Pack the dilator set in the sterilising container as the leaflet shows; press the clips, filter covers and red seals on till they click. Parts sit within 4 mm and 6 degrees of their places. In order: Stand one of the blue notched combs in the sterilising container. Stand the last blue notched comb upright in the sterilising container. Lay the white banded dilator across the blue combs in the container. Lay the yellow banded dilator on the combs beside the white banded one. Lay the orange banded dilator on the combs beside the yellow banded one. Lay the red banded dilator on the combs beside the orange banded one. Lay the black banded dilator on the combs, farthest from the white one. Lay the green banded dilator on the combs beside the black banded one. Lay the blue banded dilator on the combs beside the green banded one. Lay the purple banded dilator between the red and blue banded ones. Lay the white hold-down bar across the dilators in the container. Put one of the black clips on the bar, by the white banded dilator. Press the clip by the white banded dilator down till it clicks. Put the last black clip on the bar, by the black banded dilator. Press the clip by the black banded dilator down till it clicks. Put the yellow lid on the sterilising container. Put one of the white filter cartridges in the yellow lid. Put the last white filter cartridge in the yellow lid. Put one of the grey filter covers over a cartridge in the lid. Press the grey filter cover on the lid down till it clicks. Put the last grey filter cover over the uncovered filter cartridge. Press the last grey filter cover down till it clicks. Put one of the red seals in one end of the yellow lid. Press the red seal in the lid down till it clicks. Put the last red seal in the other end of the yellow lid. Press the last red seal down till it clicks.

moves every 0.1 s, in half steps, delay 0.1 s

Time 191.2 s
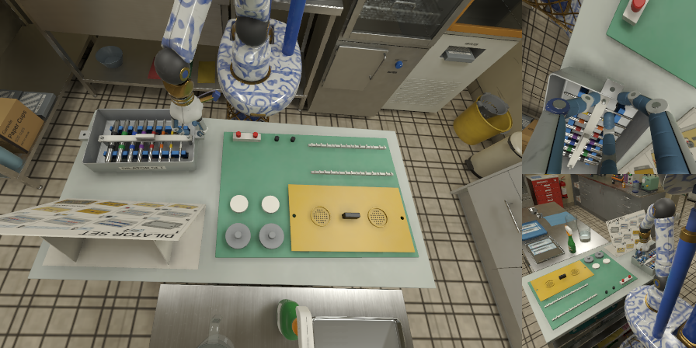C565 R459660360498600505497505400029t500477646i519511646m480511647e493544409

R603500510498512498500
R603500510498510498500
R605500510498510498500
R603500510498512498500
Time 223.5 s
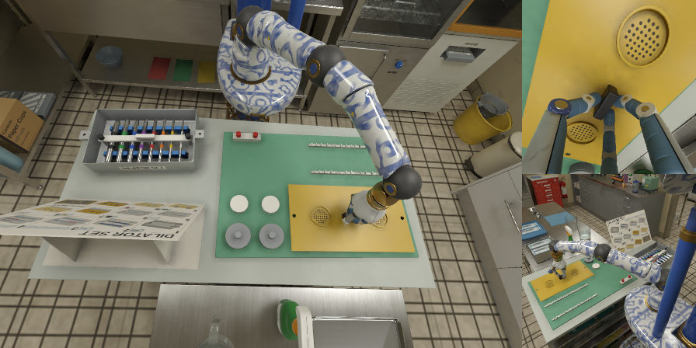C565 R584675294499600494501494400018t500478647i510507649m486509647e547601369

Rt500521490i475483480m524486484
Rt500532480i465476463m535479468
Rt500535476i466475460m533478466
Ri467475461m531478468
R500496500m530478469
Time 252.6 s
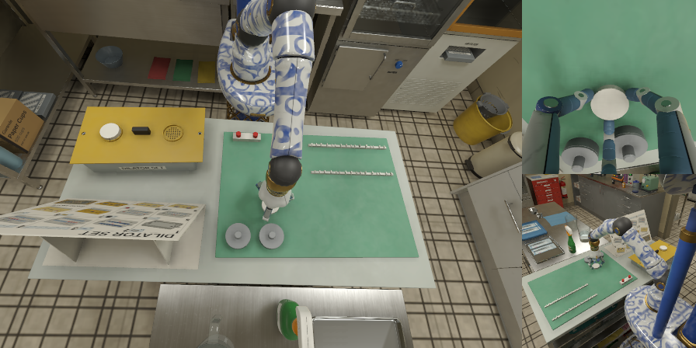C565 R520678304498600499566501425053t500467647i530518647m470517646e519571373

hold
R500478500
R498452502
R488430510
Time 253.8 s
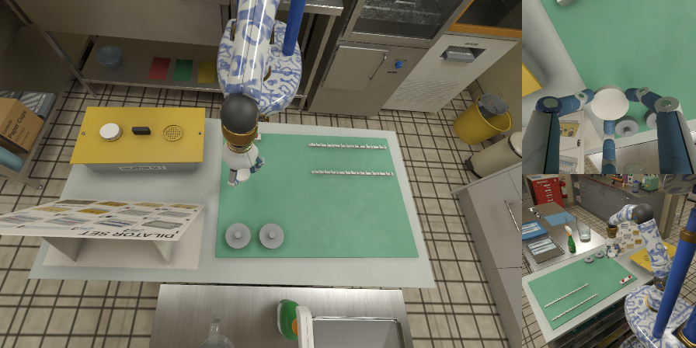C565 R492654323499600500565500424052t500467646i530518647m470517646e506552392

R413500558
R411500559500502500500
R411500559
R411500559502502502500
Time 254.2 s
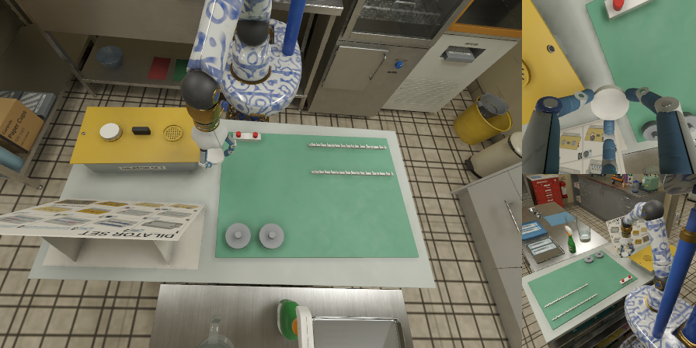C565 R473654336500600499564500424052t500467646i530518647m470517646e499548400

R413500558
R413500558e480496514
R411502559e479498510
R419506555
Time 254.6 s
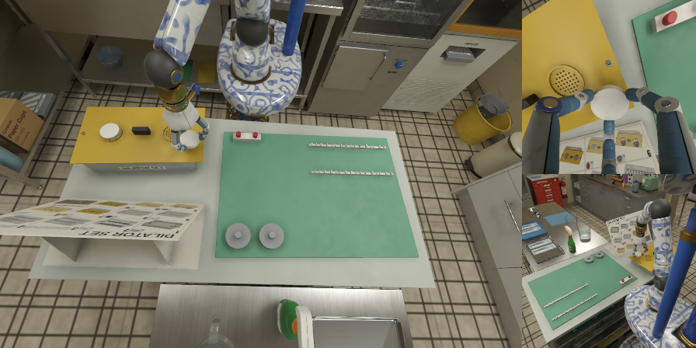C565 R453654349499600500564501423052t500467646i530518647m470517646e493546404

R424510550
R447518534
R473524517500502502500
R491518508
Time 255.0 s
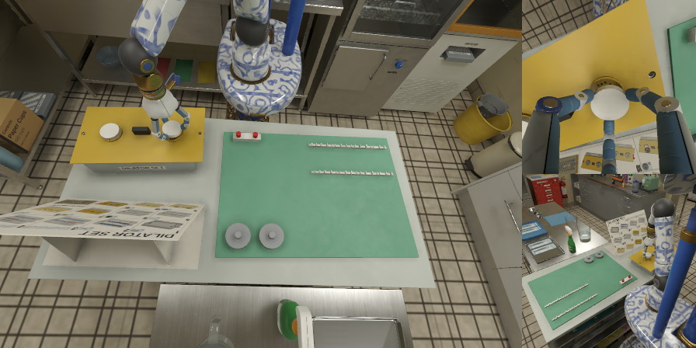C565 R439657359500600501564501423052t500467646i530518647m470517646e488547405

R498506502500500500500
hold
hold
hold
hold
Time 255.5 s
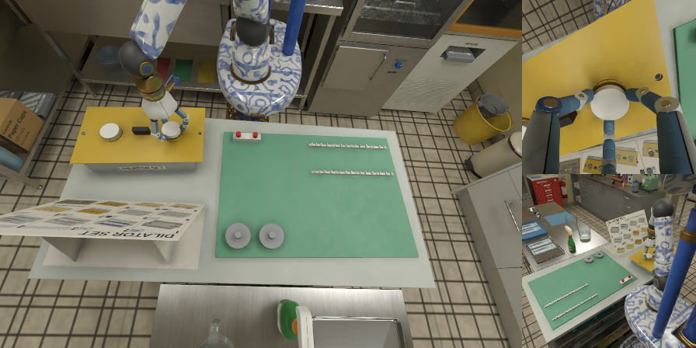C565 R438659359499600501563501423052t500467646i530518647m470517646e487548403

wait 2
R502504500
R502508500
R500508500502500500500
R500508502
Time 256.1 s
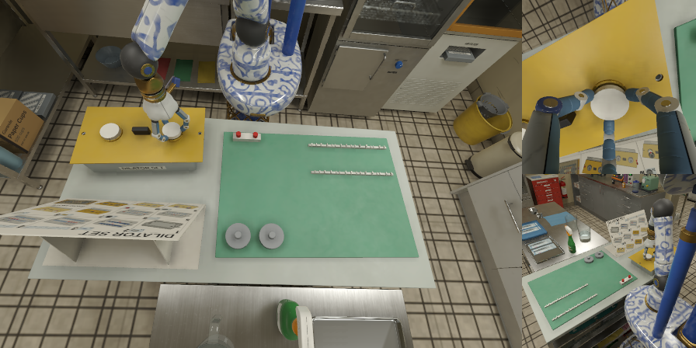C565 R438660359499600501563501423052t500467646i530518647m470517646e486548403

R500510500
R500510500
R500508500
R500498500
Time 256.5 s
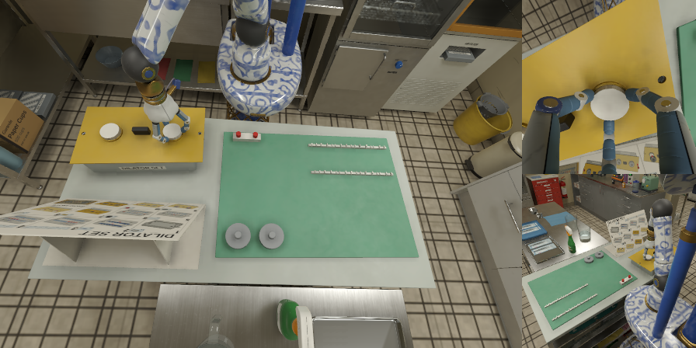C565 R438662359499600501563501423052t500467646i530517646m471517646e486549402

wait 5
Rt500504500i495497499m505497499
Rt500501500i499500500m501500500
Rt500499500i501500500m499500500
Rt500498500i501501500m499501500
Rt500498500i502501500m498501500
Rt500497500i502501500m498501500
Rt500495500i504502500m496502500
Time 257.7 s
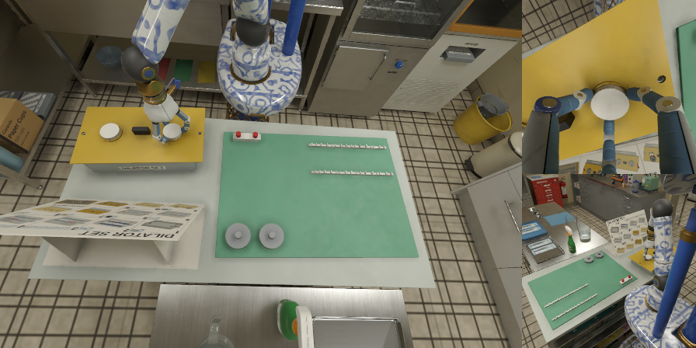C565 R438662359499600501563501423057t500465647i532519647m468519647e486549402

Ri502501500
Rm498501500
Rt500499500
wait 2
R502480500
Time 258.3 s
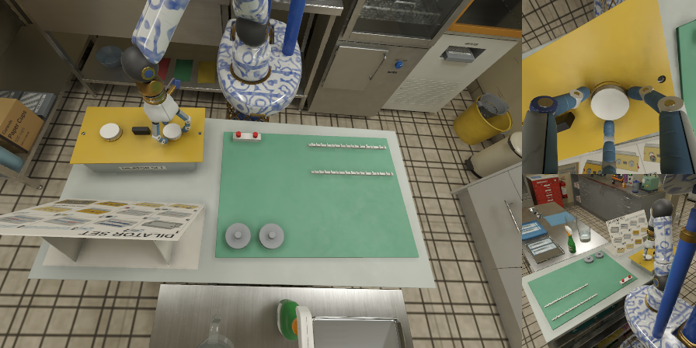C565 R438662359500600501563501423064t500460647i535520647m465520647e486549402

R509464492t500503500i497498500m502498500
R534468472t500509500i492496500m507496500
R556480447t500512500i489494500m510494500
R568490435t500508500i493496500m507496500
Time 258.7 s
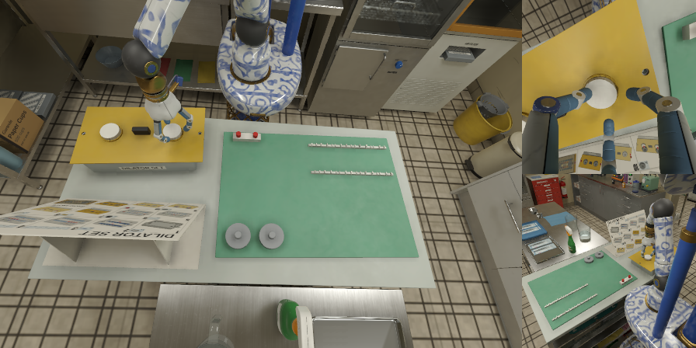C565 R443656355499600501563501423054t500466647i530518647m469518647e488547404

R571496432t500504499i494497499m506497499
R573498432498498500500t500502500i498499500m502499500
R573500430i498499500
R570500428t500505499i495497498m505497498
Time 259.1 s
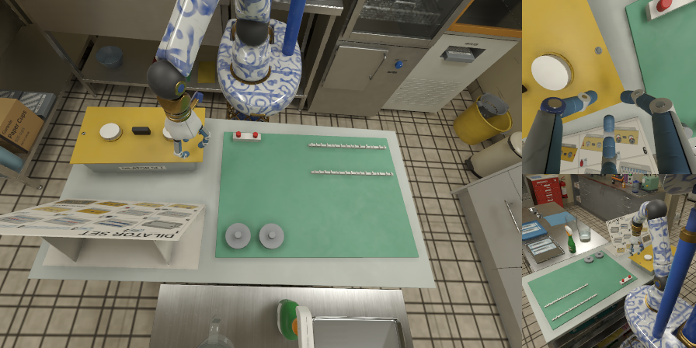C565 R459655340499600501564502423039t500472646i524514647m475514646e494548400

R566500425t500501500i499499500m501500500
R561500420498498498500t500504499i496497499m505497499
R558500418t500499501i502501501m500500501
R554500415
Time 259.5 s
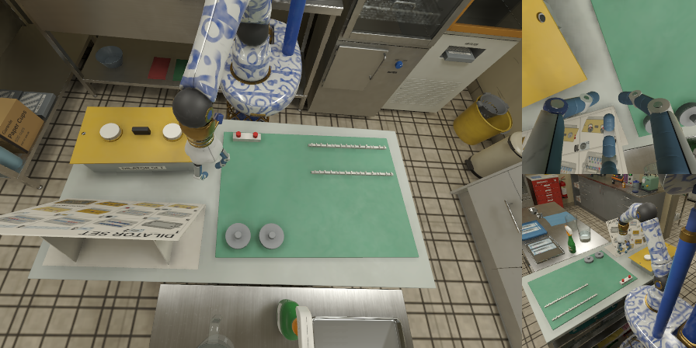C565 R474655322499600501565501424032t500476646i520512646m479512646e498553391

R551500412
R545500411498498500500t500499500
R543502411
R543506409
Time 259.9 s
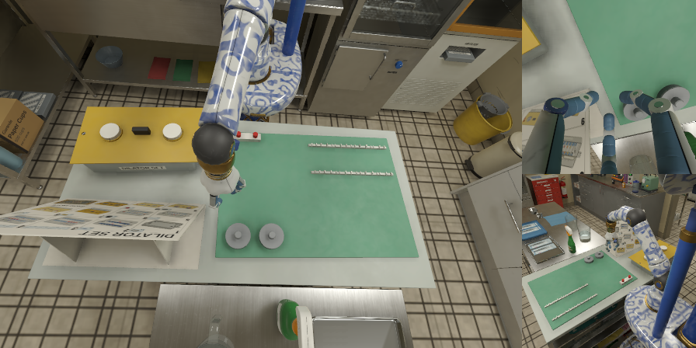C565 R485655302498600501565502424035t500474647i523513647m478513646e502563379

R539510410
R534522417
R528532432496498499500
R517538456
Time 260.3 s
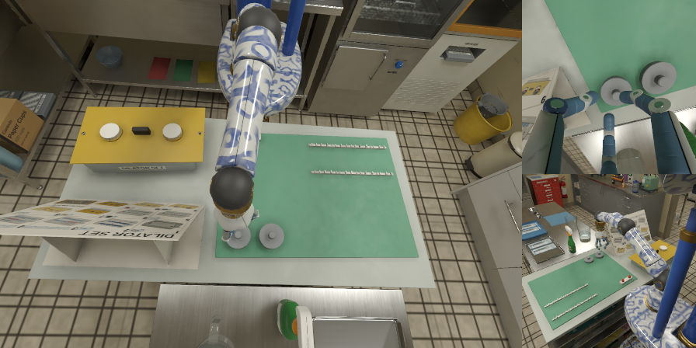C565 R494658284498600501565502424036t500474647i523513647m478513646e503580365

R505536481498500500500
R499522494
hold
hold
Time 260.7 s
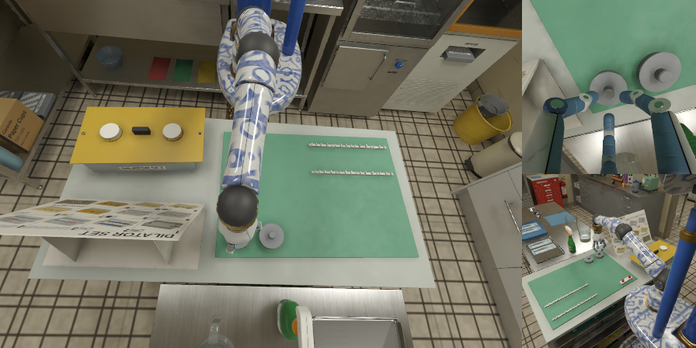C565 R495665279498600500566501425036t500474647i523513647m478513646e503590360

hold
hold
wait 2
R498518500
R498538500
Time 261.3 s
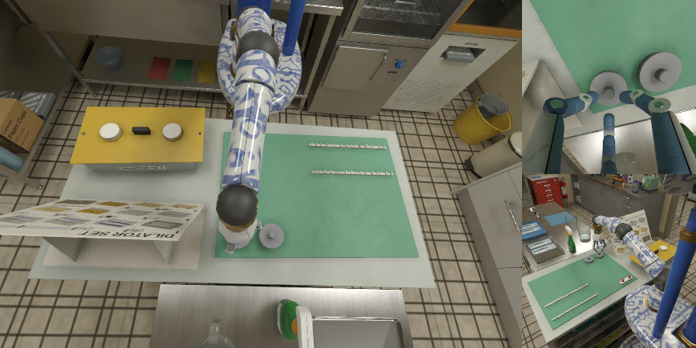C565 R495665279498600499566501425036t500474647i523513647m478513646e503589360

R498542500
R500536500e505514495
R500520500500500498500e506510497
hold
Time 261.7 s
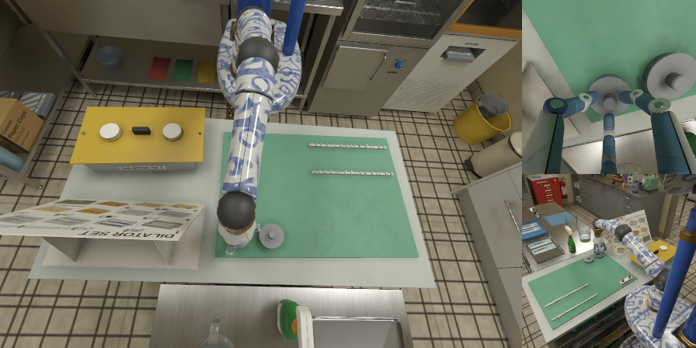C565 R495673279498600499566501425036t500474647i523513647m478513646e504592359

hold
Rt500503500i498499500m502499500
Rt500505500i496497500m504498500
Rt500505500
